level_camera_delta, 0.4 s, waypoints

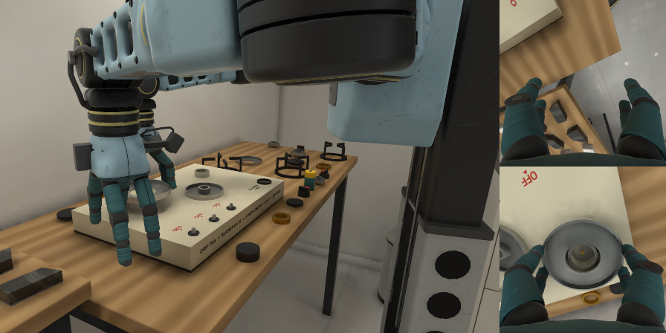R -223 257 711, 0 100 0, -78 0 -63, 106, tips 19 -61 131, 19 62 131, -19 62 131, -19 -62 131. L -165 218 429, 0 100 0, 60 0 -80, 112, tips 19 66 131, 19 -66 131, -19 -66 131, -19 66 131. Base. Camera 361, 1 28 96, 100 -3 0

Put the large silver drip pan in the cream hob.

R497524504500500500485t499522503i502465503m502464503r502535503 Lt500501501i500500501m500500500r500500500 B500500500
